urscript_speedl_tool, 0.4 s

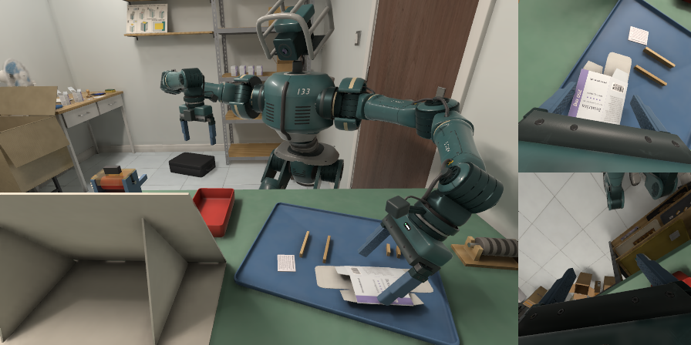R -224 300 901, 0 100 0, 88 0 -47, 110. L 202 381 351, -52 85 3, 4 -1 100, 99. Base. Camera 424, -1 44 90, 100 3 0

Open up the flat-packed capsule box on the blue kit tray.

speedl(in_tool([0.000, 0.000, 0.000, 0.00, 0.00, 0.00]), a=5) # right
rq_move(0) # right
speedl(in_tool([-0.016, -0.006, 0.008, -0.05, 0.00, 0.08]), a=5) # left
rq_move(0) # left
set_base([0.000, 0.000, 0.000])
